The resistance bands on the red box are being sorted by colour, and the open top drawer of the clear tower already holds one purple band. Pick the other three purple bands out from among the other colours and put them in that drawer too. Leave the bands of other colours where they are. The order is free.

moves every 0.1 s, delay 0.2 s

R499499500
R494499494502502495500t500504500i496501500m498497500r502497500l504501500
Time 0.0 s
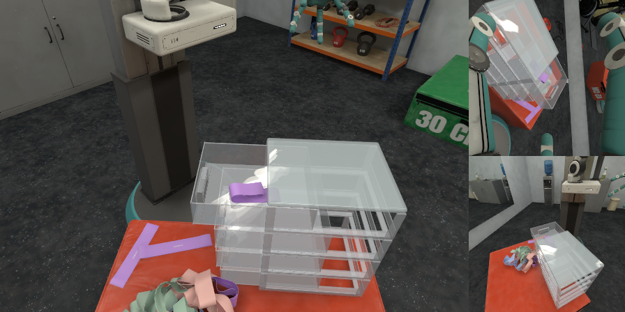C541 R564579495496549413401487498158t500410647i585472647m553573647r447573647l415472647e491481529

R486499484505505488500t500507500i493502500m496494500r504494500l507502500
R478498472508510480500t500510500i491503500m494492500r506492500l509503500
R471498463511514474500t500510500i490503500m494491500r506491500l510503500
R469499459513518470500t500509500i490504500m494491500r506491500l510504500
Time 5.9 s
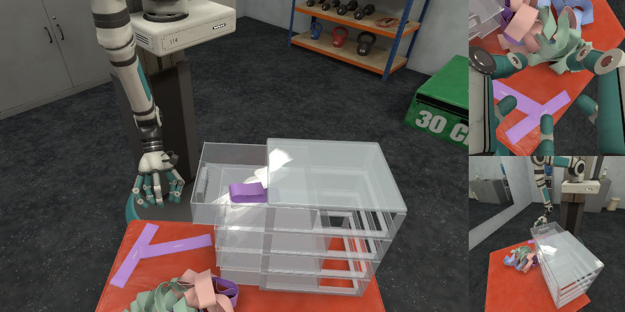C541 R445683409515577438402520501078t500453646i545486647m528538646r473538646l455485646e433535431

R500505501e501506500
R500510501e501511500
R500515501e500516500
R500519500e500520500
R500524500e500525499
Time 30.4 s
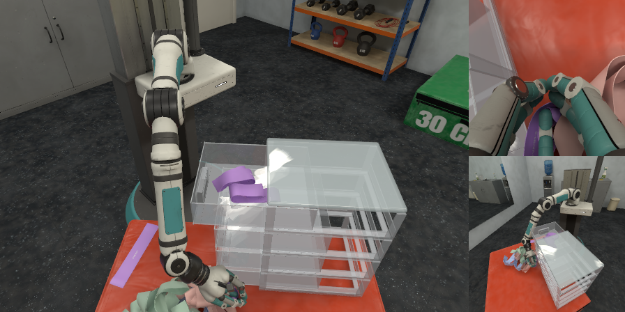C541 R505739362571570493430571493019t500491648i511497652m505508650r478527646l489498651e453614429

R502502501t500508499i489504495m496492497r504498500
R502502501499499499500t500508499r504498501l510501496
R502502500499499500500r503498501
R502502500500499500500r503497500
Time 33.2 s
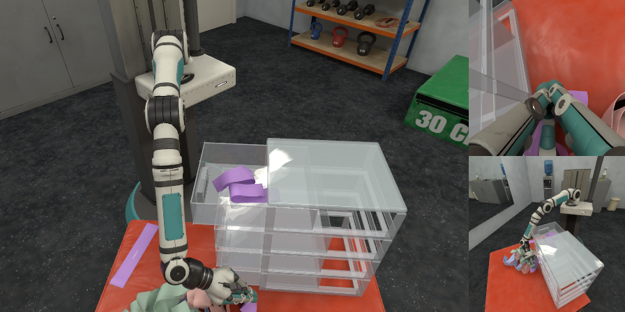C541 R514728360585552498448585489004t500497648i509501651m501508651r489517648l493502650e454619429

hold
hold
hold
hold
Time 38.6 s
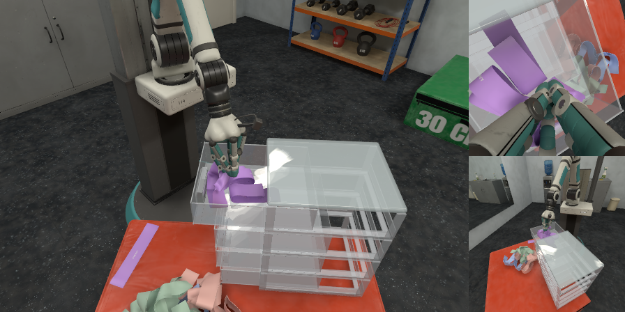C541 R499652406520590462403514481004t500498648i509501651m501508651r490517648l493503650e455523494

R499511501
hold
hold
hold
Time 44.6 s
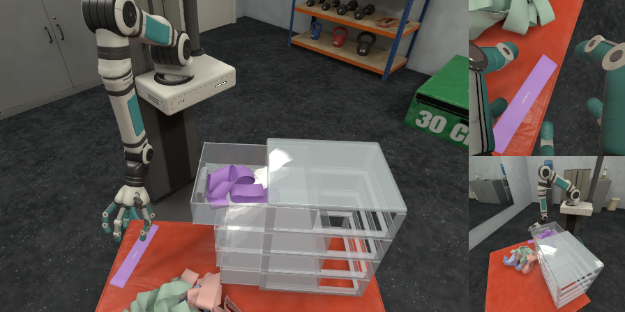C541 R414716402484579441413518546105t500439647i557481647m536549646r464549647l442481647e425565442

R492540501
R496536501499501500500
R499529501
R500522501
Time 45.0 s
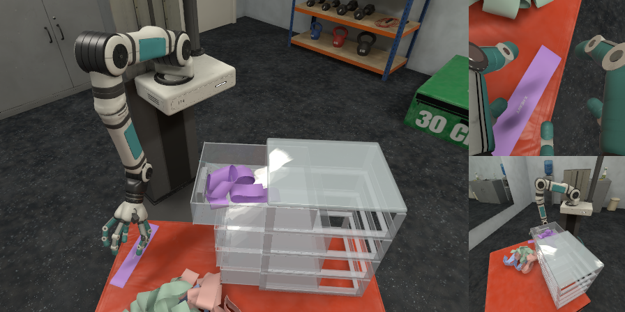C541 R410734402482577439415520549105t500439647i557481647m536549646r464549647l442481647e419584435

R500511500
R500503500
hold
hold
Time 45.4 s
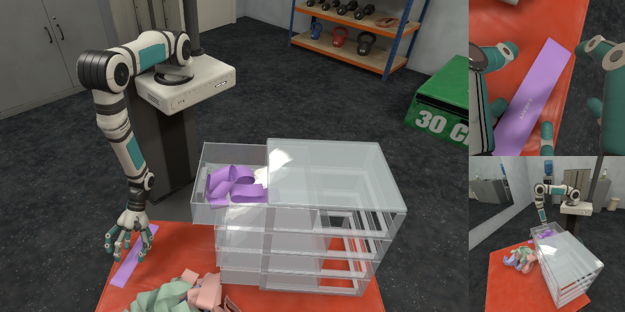C541 R410740401482577438415520549105t500439647i557481647m536549646r464549647l442481647e419590434

hold
hold
R501499501
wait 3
R500504501499500500500t500503500i497501500m498497500r502497500l503501500
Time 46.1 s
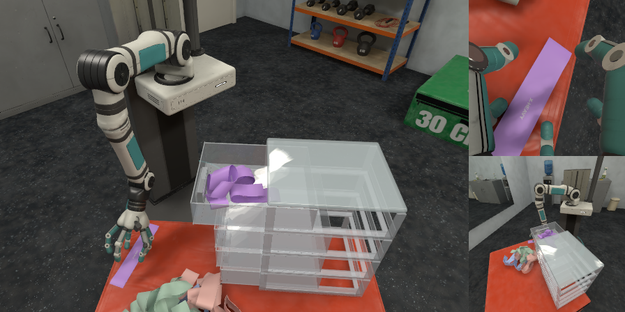C541 R410740402482577439415520549105t500439647i557481647m536549646r464549647l442481647e419590434

R500509503499501500500t500505500i496502500m497496500r503496500l505502500
R500510503i496502500m497496500r503496500
R500507503t500505500i496502500m497496500r503496500l505502500
R500504502t500505500i495501500m497496500r503496500l505501500
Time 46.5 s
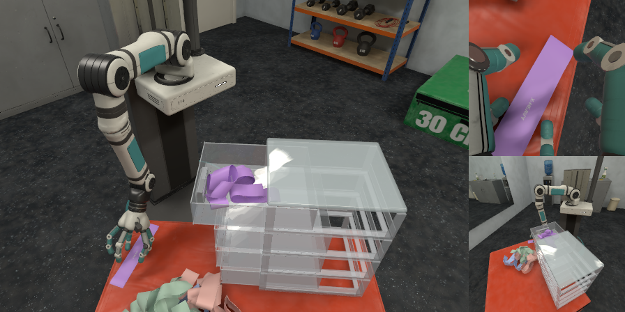C541 R410743402482576438416520550098t500443647i554483647m534546646r467546647l446483647e419594433

R500502503t500505500i495501500m497496500r503496500l505501500
R501501503t500505500i495501500m497496500r503496500l505502500
R501501503t500505500i495502500m497496500r502496500l505502500
R501501502t500505500i495502500m497496500r502496500l505502500
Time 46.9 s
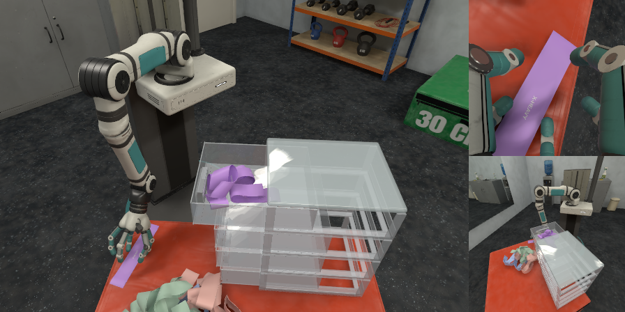C541 R410744403482576438416520550087t500449647i549484647m530542647r470542647l452484647e418595433

R501501502t500505500i495502500m497496500r502496500l505502500
R501501502t500505500i495502500m497496500r502496500l505502500
R500501502t500505500i495502500m497496500r502496500l505502500
R500501502t500505500i494502500m497496500r502495500l505502500
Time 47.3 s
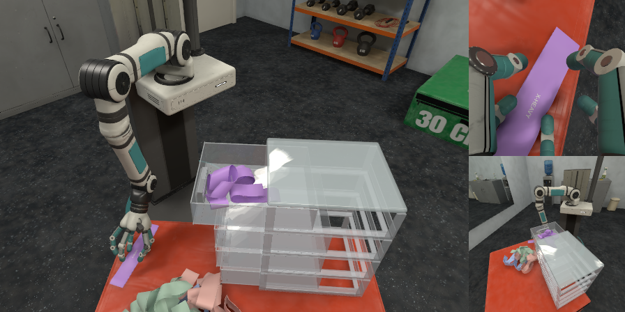C541 R410745404482576438416520550075t500456647i543486647m527537647r474538647l457485647e419596433

R501501502t500505500i494502500m497496500r502495500l505503500
R501501502t500505500i494502500m497496500r502495500l505503500
R501501502t500505500i494502500m497496500r502495500l505503500
R500501502t500505500i494502500m497496500r502495500l506503500
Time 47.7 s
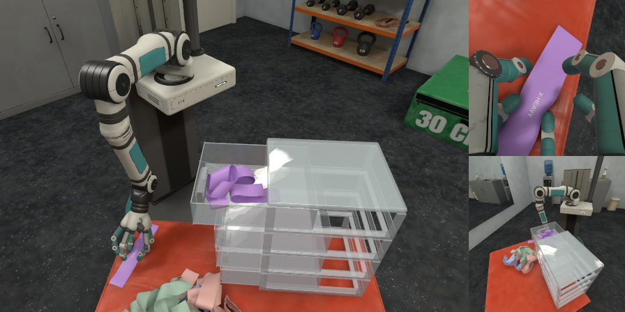C541 R410746405482576438416520550063t500462647i537488647m524533647r477534646l462487647e419597433

R501501502t500505500i494502500m497496500r502495500l506503500
R501501503t500505500i494502499m497496500r502495500l506503499
R501501503t500505500i494502499m497496500r502495500l506503499
Rt500505500i494501500m497496500r502495500l506503499
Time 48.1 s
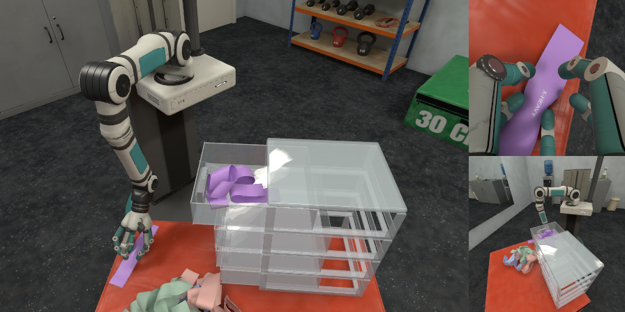C541 R411747406482576438416520550051t500468647i530491647m520528647r481529646l468489647e419598433

R500501502t500505500i495501500m497496500r501496500l505502500
R501501502t500505500i496501500m497496500r502496500l505502500
R501501502t500505500i495502500m497496500r502496500l505502500
R501501502t500505500i495502500m497496500r501496500l505502500
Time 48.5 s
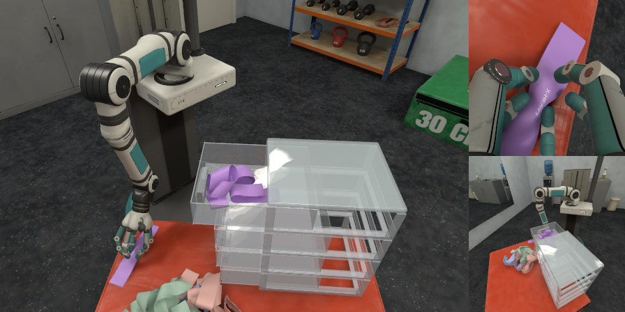C541 R411747406482576438416520550042t500473647i525492647m518524647r483525646l473490647e418598433

R500501502t500505500i495502500m497496500r501496500l505502500
R500500502t500505500i495502500m497496500r501496500l505503500
R501500502t500505500i495502500m497496500r501496501l505503500
R501501502t500505500i495502500m497496500r501496501l505503500
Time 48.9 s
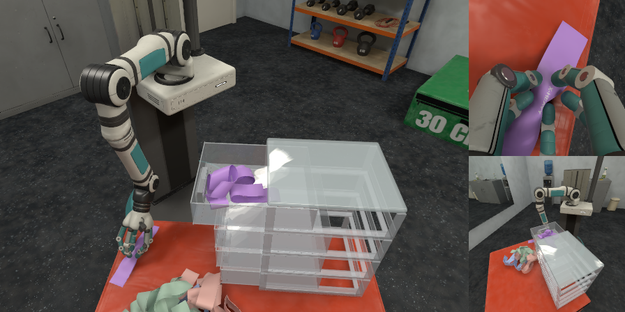C541 R411748407482576438416520550030t500480647i519494647m514519647r486521646l479492647e418599432

R501501503t500505500i495502500m497496500r502495500l506503499
R500501503t500505500i494502500m497496500r502495500l506503500
R500502502t500506499i493502499m497495499r502494499l506502499
R501501502t500506499i492502498m496495499r502495499l506502499
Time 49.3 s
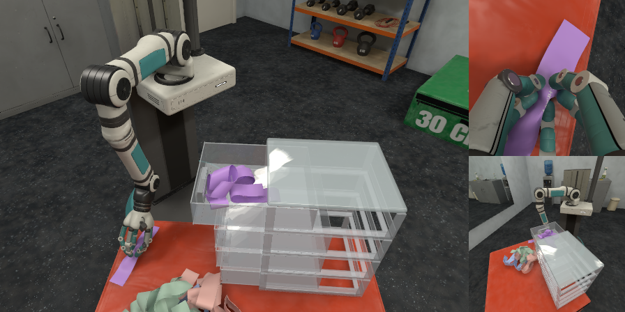C541 R411748408482576438416520550021t500484647i516495648m511516647r489518647l484494647e418600432

R501501502t500507499i491502498m496494499r502494499l506502499
R501502502t500507499i492502498l506503499
R501502503t500502498i496501497m495493498r502494499l506503499
Ri496501497m494493498r499498499l507503499
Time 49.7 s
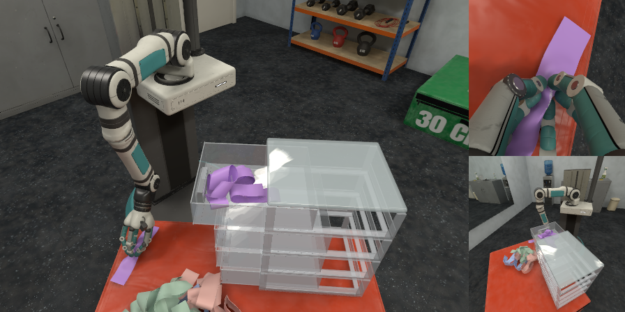C541 R411749408481576438416520550016t500487649i514496650m511514649r491516647l488495648e418601432

R501502502t500509496i487504494m493492495r502492497l508504496
Rt500519490i474509484m485481485r510482488l520508486
R500500501t500527483i463512472m479473473r516472478l530512474
R500493501t500528480i463512468m477470469r518470473l534511469
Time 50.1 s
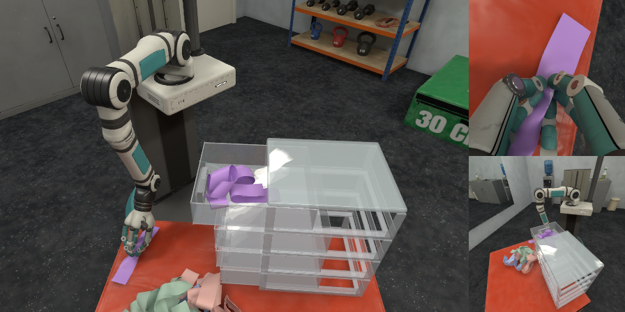C541 R412749409482576438416520550013t500488648i511497648m510512649r493516647l490496648e418601432

R500483501i467510471r517471475l533509471
R500472500m478474472
R500464500
R500457500
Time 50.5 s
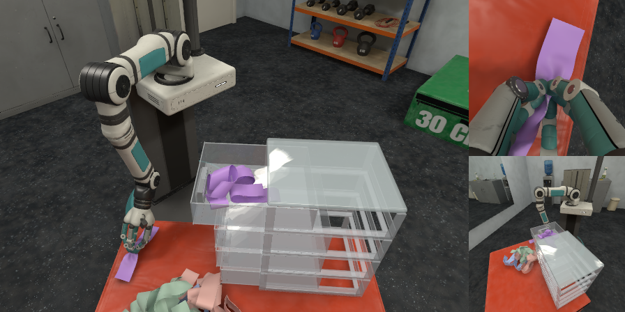C541 R412743409482576438416520550009t500491647i507498646m509508647r494515645l491498646e418595433

R500453500501500499500
R500452500500500500500
R500455501
R500463501
